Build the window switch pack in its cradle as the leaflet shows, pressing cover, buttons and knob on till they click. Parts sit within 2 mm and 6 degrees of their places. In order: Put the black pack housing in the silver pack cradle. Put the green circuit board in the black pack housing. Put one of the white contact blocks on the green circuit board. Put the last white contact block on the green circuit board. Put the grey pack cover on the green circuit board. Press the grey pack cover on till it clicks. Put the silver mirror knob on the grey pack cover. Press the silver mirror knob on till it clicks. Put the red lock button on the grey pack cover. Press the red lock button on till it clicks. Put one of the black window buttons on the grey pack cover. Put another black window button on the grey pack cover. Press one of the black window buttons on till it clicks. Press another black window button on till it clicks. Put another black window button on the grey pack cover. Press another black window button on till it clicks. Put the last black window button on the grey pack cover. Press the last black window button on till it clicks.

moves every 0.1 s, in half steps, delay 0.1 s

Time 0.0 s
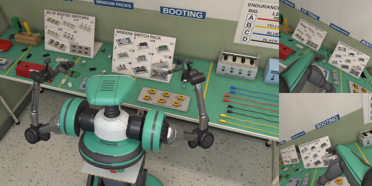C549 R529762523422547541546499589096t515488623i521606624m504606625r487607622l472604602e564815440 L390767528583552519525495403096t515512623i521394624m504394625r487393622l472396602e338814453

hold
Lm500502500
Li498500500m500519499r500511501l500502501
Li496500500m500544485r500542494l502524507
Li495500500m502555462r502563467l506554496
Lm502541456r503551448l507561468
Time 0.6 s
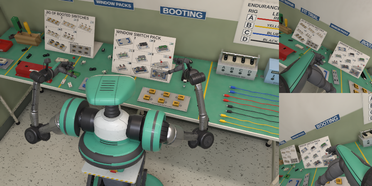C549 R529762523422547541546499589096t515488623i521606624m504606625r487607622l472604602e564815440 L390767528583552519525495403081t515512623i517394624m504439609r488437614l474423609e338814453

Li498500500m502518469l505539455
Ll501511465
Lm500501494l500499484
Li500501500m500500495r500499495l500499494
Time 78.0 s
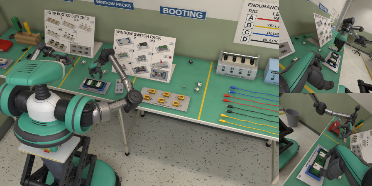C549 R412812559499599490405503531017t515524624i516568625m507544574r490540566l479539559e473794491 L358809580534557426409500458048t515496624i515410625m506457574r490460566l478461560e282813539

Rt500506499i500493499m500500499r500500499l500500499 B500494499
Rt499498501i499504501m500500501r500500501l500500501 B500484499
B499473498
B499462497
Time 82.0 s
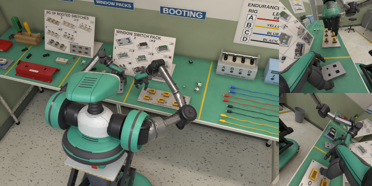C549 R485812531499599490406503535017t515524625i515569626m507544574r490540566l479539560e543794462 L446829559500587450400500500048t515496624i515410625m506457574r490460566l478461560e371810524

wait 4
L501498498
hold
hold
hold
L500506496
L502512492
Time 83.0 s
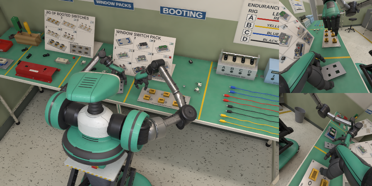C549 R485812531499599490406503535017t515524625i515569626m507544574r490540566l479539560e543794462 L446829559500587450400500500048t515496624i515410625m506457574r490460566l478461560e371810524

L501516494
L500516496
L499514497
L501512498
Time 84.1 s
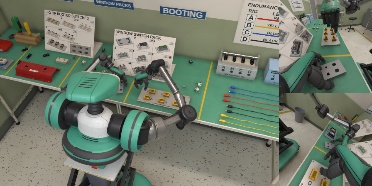C549 R485812531499599490406503535017t515524625i515569626m507544574r490540566l479539560e543794462 L446834558500587450400500500049t516496624i515410625m506457574r490460566l478461560e370812523

Lt499495500i500505500
Lt499495500i500505500
Lt499495500i500505500
Li499505500
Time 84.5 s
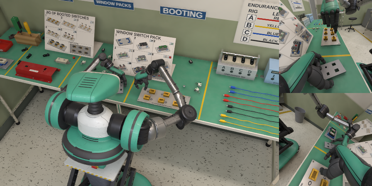C549 R485812531499599490406503535017t515524625i515569626m507544574r490540566l478539560e543794462 L446833558500587450400500500040t516492624i515416625m506457574r490460566l478461560e370812523

Lt499496500i499505500
Lt500496500i500505500
Lt499496500i500505500
L500496500t499496500i500501500
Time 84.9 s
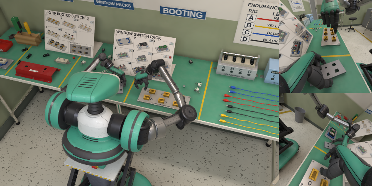C549 R485812531499599490406503535017t515524625i515569626m507544574r490540566l479539560e543794462 L446833558500587450400500500035t516489624i515422625m506457574r490460566l478461560e370812523

L498478499i501504500
L495456502500498500500t501489499i502512498m500500497r500500498l501500498
L483440502500488500500t502482498i502519497r500500497
L471438503500478500500t502481497i502519496m500500497l501499497
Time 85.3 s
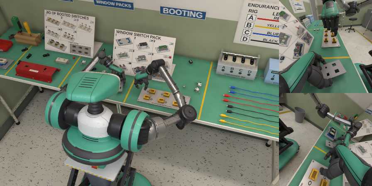C549 R485812531499599490406503535017t515524625i515569626m507544574r490540566l479539560e543794462 L445826558502587450400500497033t515487624i515423625m506456572r490460564l479461558e369810523

L464448504500470500500t502480497i502520496m500500497r500500497
L461462504500464500500m500500497r500500497l501500497
L460472504500462500500m500500497r500500497l500500498
L460478504498462499500m500500497r500500497l500500498e434500474
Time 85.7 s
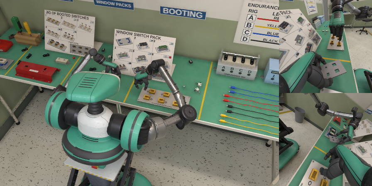C549 R485812531499599490406503535017t515524625i515569626m507544574r490540566l479539560e543794462 L437817559514587452404500473032t515487624i516424625m506456568r491460561l479460555e357811520

L460482504498462499500m500500497r500500497l500500498
L459486505500462500500
L458490503499462502500m500500497r499499498l500499498
L458492503499462502500
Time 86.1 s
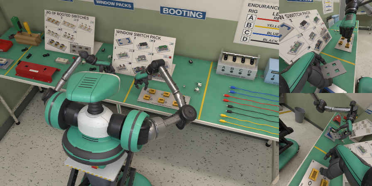C549 R485812531499599490406503535017t515524625i515569626m507544574r490540566l479539560e543794462 L429814560526587458415500447032t516487624i516424625m506456565r490460558l479460553e344810514

L456494502498462499500
L455494503500462500500t502480497i501519496m500499499r500499499l500499499
L455496503500462500500
L453498502500462500500
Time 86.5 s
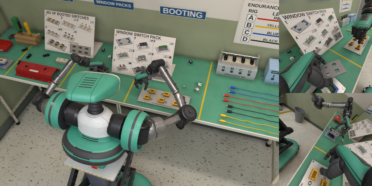C549 R485812531499599490406503535017t515524625i515569626m507544574r490540566l479539560e543794462 L421813561537587466433500426033t516487624i514424625m506456563r490459557l478459552e332808505

L451500503499462502500r500498499
L451500503499462502500
L453502502500466500500
L456502502500470500500
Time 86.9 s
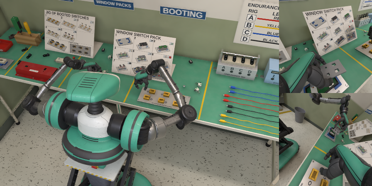C549 R485812531499599490406503535017t515524625i515569626m507544574r490540566l479539560e543794462 L411813562545586477455500411033t516487624i514424625m506455563r490457556l478458551e322803495

L458502503499474502500
L464502504499478502500
L479502500
L493502501500496500500
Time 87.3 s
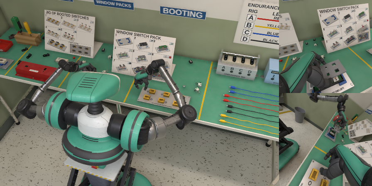C549 R485812531499599490406503535017t515524625i515569626m507544574r490540566l479539560e543794462 L405814563548587484469500405033t516487624i514424625m506455563r490457556l478458551e319804489

L500500500
hold
L499500497t500480497
L495514493502504501500
L491530491504506502500
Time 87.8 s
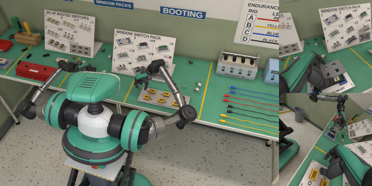C549 R485812531499599490406503535017t515524625i515569626m507544574r490540566l479539560e543794462 L404814562548587484469500405033t516487624i514424625m506455563r490457556l478458551e319805488

L493536492
L497532496
L499526497501500503500
L500522500
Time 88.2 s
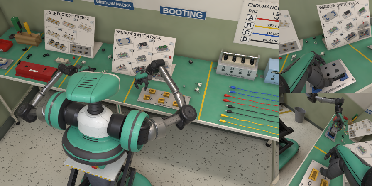C549 R485812531499599490406503535017t515524625i515569626m507544574r490540566l479539560e543794462 L403821561546587484466501406033t516487624i514424625m506455563r490457556l478458551e320808484

L501514498
L500510500
hold
L500502500
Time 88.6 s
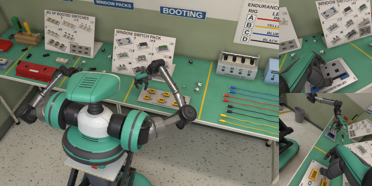C549 R485812531499599490406503535017t515524625i515569626m507544574r490540566l479539560e543794462 L403824561546588485466501406033t516487624i514424625m506455563r490457556l478458551e320809484

hold
hold
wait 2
L504500497
Lt499480497i503519496
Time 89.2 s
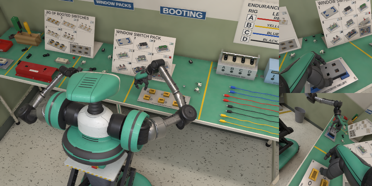C549 R485812531499599490406503535017t515524625i515569626m507544574r490540566l479539560e543794462 L403825561546588485467501406033t516487624i514424625m506455563r490457556l478458551e320809484

L503502499
L500504500
L500506500
L500506500
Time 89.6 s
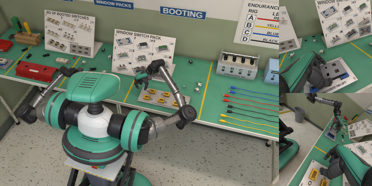C549 R485812531499599490406503535017t515524625i515569626m507544574r490540566l478539560e543794462 L404825561546588485467501406033t514487624i515424625m506455563r490457556l478458551e320809484

L500508500
L501508498
L500498500
hold
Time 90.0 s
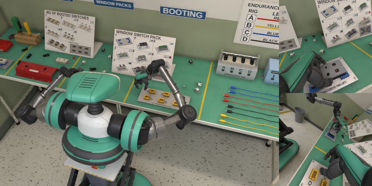C549 R485812531499599490406503535017t515524625i515569626m507544574r490540566l479539560e543794462 L404826561546588485467501406032t515487624i515424625m506455563r490457556l478458551e320809484

hold
L501500498
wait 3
Lt500488499i501512499
Lt500498500i500502500
Lt500501500i500499500
Lt500502500i500499500
Lt500502500i500499500
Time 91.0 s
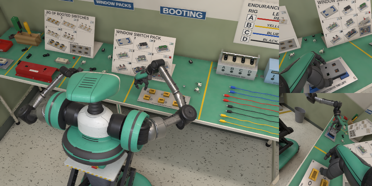C549 R485812531499599490406503535017t515524625i515569626m507544574r490540566l479539560e543794462 L404826561546588485467501406036t515489624i515421625m506455563r490457556l478458551e320809484

Lt500502500i500498500
Lt500505500i501493500m500501503r500502502l500501501
Lt500503500m500501507r500501504l501503503
Lt500501500i500496500m500502507r500503505l501502505
Lm500500506r500501506l500501503
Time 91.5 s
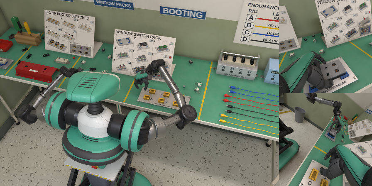C549 R485812531499599490406503535017t515524625i515569626m507544574r490540566l479539560e543794462 L404826561546588485466501406042t515493624i515415625m506457568r490459559l479461553e320809483

L500498500m500500505l500500502
L500490500r500500504l500500502
L501484498
L498480495r500500502
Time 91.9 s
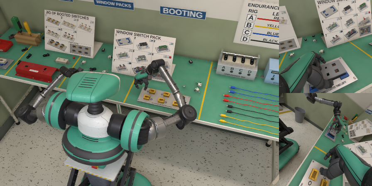C549 R485812531499599490406503535017t515524625i515569626m507544574r490540566l479539560e543794462 L404824561546588485466501406041t515492624i515415625m506457574r490460564l478461557e320809484

L494482486l500500502
L486486467
L482492457
L483502459l501500501
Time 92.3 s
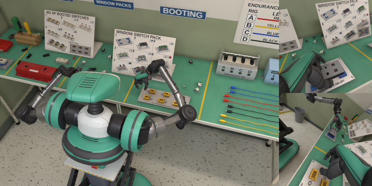C549 R485812531499599490406503535017t515524625i515569626m507544574r490540566l479539560e543794462 L402821557546588485467501406041t515492624i515415625m506457574r490460566l478461559e319811479

L490512472
L495520488
L499522497
L498526499
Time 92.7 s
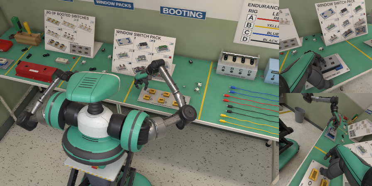C549 R485812531499599490406503535017t515524625i515569626m507544574r490540566l479539560e543794462 L400823552546588486467503406041t515492624i515415625m506457574r490460566l479461560e320813474

L499534497i499499500
L501538498
L503538499i497500500
hold
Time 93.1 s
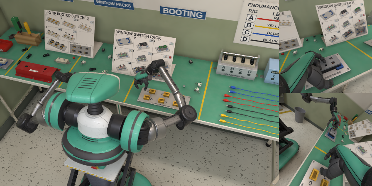C549 R485812531499600490406503535017t515524625i515569626m507544574r490540566l479539560e543794462 L400824552548587489467506406042t515492624i518415625m506457574r490460566l479461560e321815471

L503528499
L503508499i496500501
L504490500
L502474501i496501501
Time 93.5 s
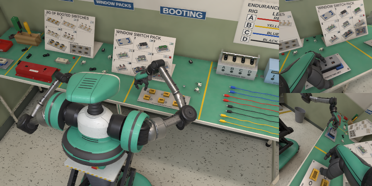C549 R485812531499599490406503535017t515524625i515569626m507544574r490540566l479539560e543794462 L400824552547587488467505406042t515492624i516414625m506457574r490460566l479461560e320814473

R511496501500502500500 L499454502i497501500
R540494501496510503500 L497436501496500498500i500501500
R571492503491518504500 L494428506497500494500i502500500
R590492505488526505500 L486426518491502482500
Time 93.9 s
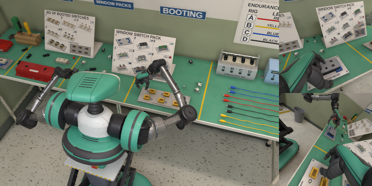C549 R491811532497599488408502539017t515524625i515569626m507544574r490540566l479539560e545793459 L400814552547587485467502406041t515492624i513415626m506457574r490460566l479461560e319810479

R596492506487530507500 L479434527488502471500
R594492507486532509500 L474454532486500466500
R588492506486532509500 L473476533486500466500
R584492504488532510500 L473492533488500467500
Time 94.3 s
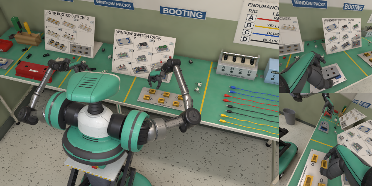C549 R510810533488597481418502557017t515524625i515569626m507544574r490540566l479539560e548792454 L396801557563575478466501406041t515492624i515415626m506457574r490460566l479461560e321812482

R582494503488532510500 L477502531489500469500
R580494504489532512500e512486481 L479508527491500475500
R577494504489532512500 L484508521493500483500
R575494504492532511500 L492504511496500491500
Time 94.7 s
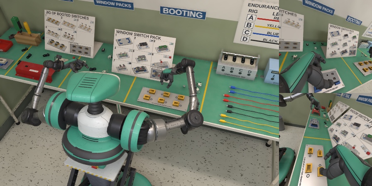C549 R526808533475594477434501575017t515524625i515569626m507544574r490540566l479539560e551789450 L392801563576559473466501406041t515492624i515415626m506457574r490460566l479461560e324816483

R574494501492532511500
R574494501492532511500
R576494502493532514500
R576494502494532515500
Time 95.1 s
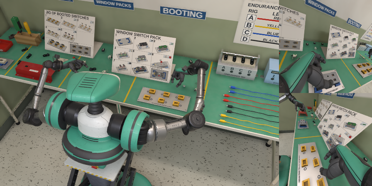C549 R541807534461590478452501588017t515524625i515569626m507544574r490540566l479539560e551788448 L391801564578557472466500406041t515492624i515415626m506457574r490460566l479461560e325816483

R576494502495532513500
R572494502496530512500
R564494502497526510500 L498500499
R556494500498520508500
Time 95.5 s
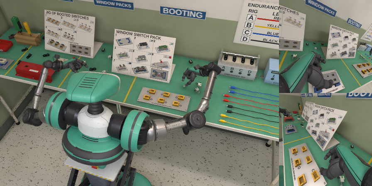C549 R556805534448584485473500596017t515524625i515569626m507544574r490540566l479539560e552786449 L391801564578557472466500406041t515492624i515415626m506457574r490460566l479461560e325816483

R543496500499514506500
R522498501 L500500500
hold
hold
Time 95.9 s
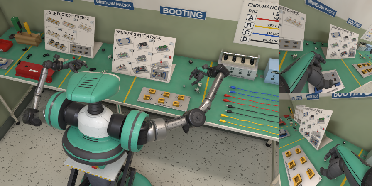C549 R563805535443582489481500598017t515524625i515569626m507544574r490540566l479539560e551785450 L391801564577557472466500406041t515492624i515415626m506457574r490460566l479461560e325816483

R493516521
R490534545
R483552561
R483560561
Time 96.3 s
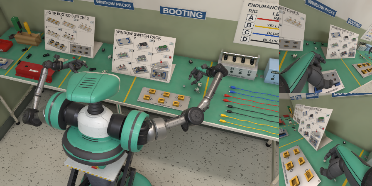C549 R562809540443582489481500598017t515524625i515569626m507544574r490540566l479539560e548785458 L391801564577557472466500406041t515492624i515415626m506457574r490460566l479461560e325816483

R486562552
R491558538
R495554522
R498544512
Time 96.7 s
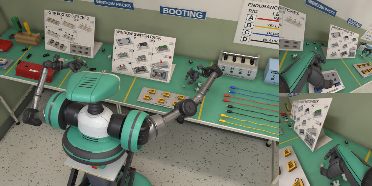C549 R559822550443581489481500598017t515524625i515569626m507544574r490540566l479539560e541785469 L391801564577557472466500406041t515492624i515415626m506457574r490460566l479461560e325816483

R500530504
R499516502
R500508500
hold
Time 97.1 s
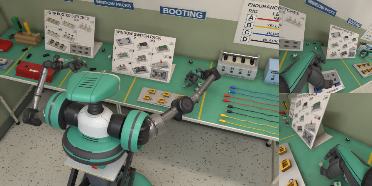C549 R559828551443582489481500598017t515524625i515569626m507544574r490540566l479539560e539785471 L391801564577557472466500406041t515492624i515415626m506457574r490460566l479461560e325816483

hold
hold
R496506498
R490512497
